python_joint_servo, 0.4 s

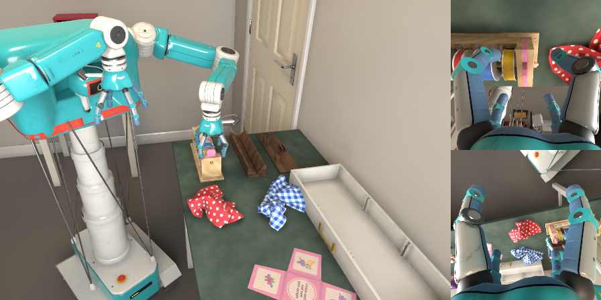R joints 93 24 -56 101 97 -106 6, 355 -3 334, 0 0 -100, 0 100 0, 126, tips 0 -73 123, 72 0 123, 0 72 123, -72 0 123. L joints 52 59 -56 111 -105 90 71, 416 272 121, -1 -1 -100, 97 22 -1, 89, tips 0 52 123, 51 0 123, 0 -51 123, -52 0 123. Torso joints 480. Base. Camera 1126 -378 739, -59 60 -54, 70 71 2
right.servo_j([1.619, 0.424, -0.983, 1.758, 1.697, -1.845, 0.110])
right.gripper.move(0.126)
right.move_thumb(0.000, -0.073, 0.123)
right.move_index(0.072, 0.000, 0.123)
right.move_middle(0.000, 0.072, 0.123)
right.move_ring(-0.072, 0.000, 0.123)
left.servo_j([0.909, 1.037, -0.980, 1.936, -1.824, 1.562, 1.247])
left.gripper.move(0.089)
left.move_thumb(0.000, 0.052, 0.123)
left.move_index(0.051, 0.000, 0.123)
left.move_middle(0.000, -0.051, 0.123)
left.move_ring(-0.052, 0.000, 0.123)
torso.move(0.480)
base.move(0.000, 0.000, 0.000)

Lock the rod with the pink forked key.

left.servo_j([1.006, 1.087, -0.911, 1.890, -1.699, 1.650, 1.193])
left.gripper.move(0.090)
left.move_thumb(0.000, 0.051, 0.123)
left.move_index(0.052, 0.000, 0.123)
left.move_middle(0.000, -0.052, 0.123)
